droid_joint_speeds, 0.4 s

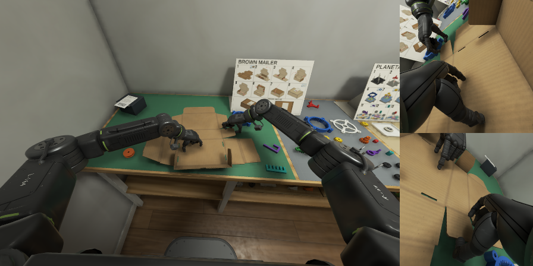R joints 66 33 -69 60 107 -60 -62, 617 -140 23, 4 13 -99, 26 96 13, 28, tips 13 11 92, 13 66 92, 5 37 63, -8 34 56, -18 33 50. L joints 68 39 -84 98 76 -48 -7, 510 51 13, 1 0 -100, -42 91 0, 48, tips 13 2 104, 12 -81 105, 5 -37 62, -9 -33 56, -18 -32 50. Torso joints 656. Base. Head 2 47. Camera 127 3 527, 68 2 -73, 4 -100 0

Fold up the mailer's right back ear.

[0.12, -0.11, -0.07, 0.15, -0.12, 0.05, 0.34, 0.71, 0.003, 0.006, -0.004, 0.000, 0.000, 0.000, 0.000, 0.000, 0.000, 0.000, 0.000, 0.000, 0.000, 0.000, 0.000, 0.00, 0.00, 0.00, -0.01, 0.01, 0.00, -0.01, 0.58, 0.000, -0.003, 0.003, 0.001, 0.001, 0.003, 0.000, 0.000, 0.000, 0.000, 0.000, 0.000, 0.000, 0.000, 0.000, 0.000, 0.000, 0.000, 0.000, 0.00, 0.00]
